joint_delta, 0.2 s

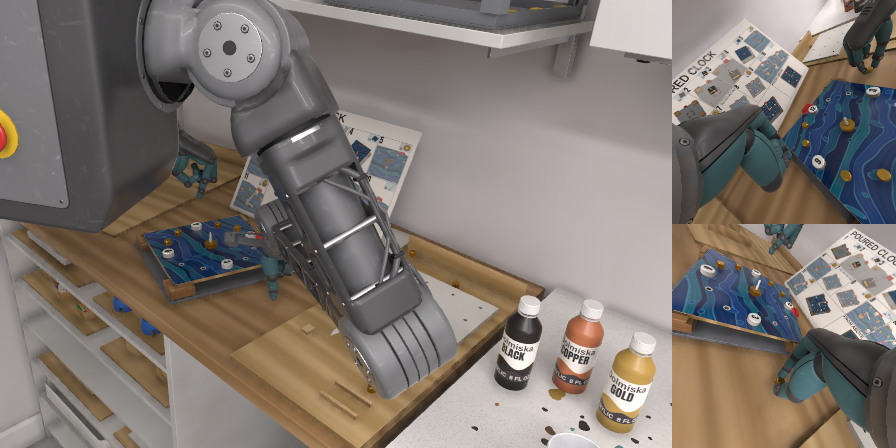R joints -14 35 -27 121 7 -56 28, 380 -174 919, 0 0 -100, 96 26 0, 2, tips 15 34 125, 17 58 126, 6 44 70, -10 40 62. L joints 74 32 -100 81 95 -34 -26, 571 55 1002, 1 0 -100, -38 92 0, 0, tips 21 -44 80, 17 -48 125, 7 -44 74, -10 -40 66. Torso joints 621. Base. Camera -503 -438 1522, 88 15 -45, 20 -98 6

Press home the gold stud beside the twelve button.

R500501501504502496500498t502510497i501490497m500500497r500501498 Lt500500500i499500499m500500500r500500501 B500500500
